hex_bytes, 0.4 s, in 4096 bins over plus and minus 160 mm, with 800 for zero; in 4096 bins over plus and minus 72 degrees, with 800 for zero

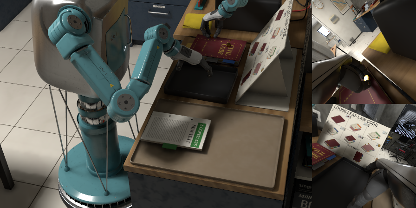R 82 1040 1468, 11 94 31, 94 0 -33, 96, tips 15 -12 123, 21 106 124, 4 106 125. L 181 1097 1805, 0 100 0, 89 0 -45, 13, tips 15 -33 123, 24 -61 125, 6 -62 125. Base. Camera 1143, -3 63 78, 100 5 0

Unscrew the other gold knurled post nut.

8008008008008008000008008008008008008008008008008107FF7F87FA7FC30AFFF80A7BD7E97FD82B7F380081C7F3800800800
